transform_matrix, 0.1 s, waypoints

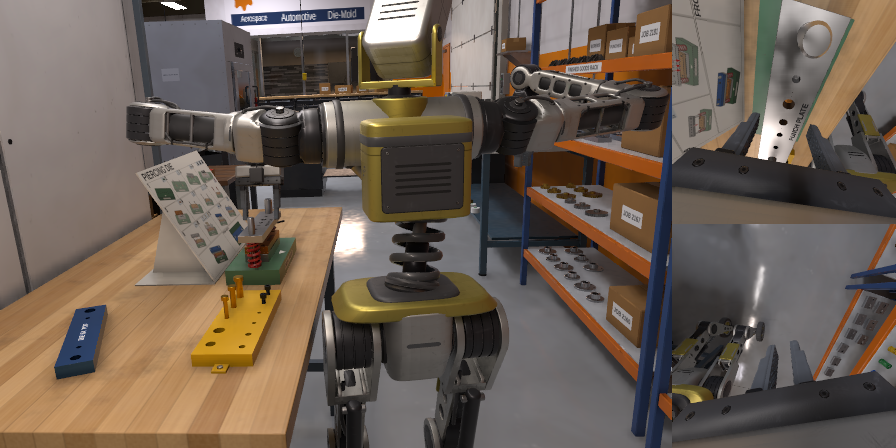R 336 -385 1083, 0 0 -100, 34 -94 0, 18. L 317 288 992, -25 4 -97, -17 -99 0, 66. Base. Camera -926 217 1283, 96 -9 -25, -10 -99 -4
right matrix: 0.939 0.343 -0.002 0.336 0.343 -0.939 0.001 -0.385 -0.001 -0.001 -1.000 1.083; gripper: 0.018
left matrix: 0.954 -0.170 -0.247 0.317 -0.165 -0.985 0.040 0.288 -0.250 0.002 -0.968 0.992; gripper: 0.066
base: 0.000 0.000 0.000

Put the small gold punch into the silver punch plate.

right matrix: 0.938 0.346 -0.005 0.336 0.346 -0.938 0.001 -0.385 -0.005 -0.002 -1.000 1.084; gripper: 0.019
left matrix: 0.953 -0.170 -0.252 0.317 -0.164 -0.985 0.043 0.288 -0.256 0.001 -0.967 1.041
base: 0.001 0.000 0.000
